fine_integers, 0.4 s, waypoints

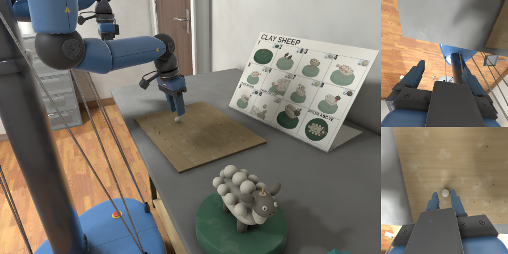R 344 -77 56, 17 4 -98, 27 -96 0, 31. L 177 216 201, -7 0 -100, 0 -100 0, 94. Base. Camera 59 -916 454, 32 82 -47, 92 -38 -4
34352,-7698,5603,-30832,-4175,-2702,3122,17697,21608,20070,-31360,-28,1115,9400,0,0,0

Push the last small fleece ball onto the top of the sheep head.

34279,-7811,2488,-30778,-4309,-2697,3121,17698,21607,20069,-31360,-29,1115,9400,1,2,0
